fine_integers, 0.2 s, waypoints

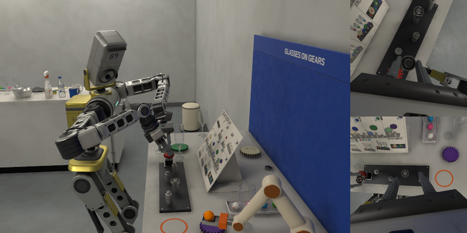R 368 -338 236, 48 13 -87, 27 -96 1, 52. L 349 -97 139, 13 -48 -87, -97 -26 0, 38. Base. Camera 383 -1530 769, 1 95 -31, 100 -2 -2
36795,-33800,23576,-29463,-4008,-7920,5196,34942,-9693,13919,21938,-16836,5795,3845,0,0,0

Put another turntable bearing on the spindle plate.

36783,-33801,23589,-29448,-4016,-7925,5196,35169,-14147,11715,21903,-16817,5888,50,17,1,-1
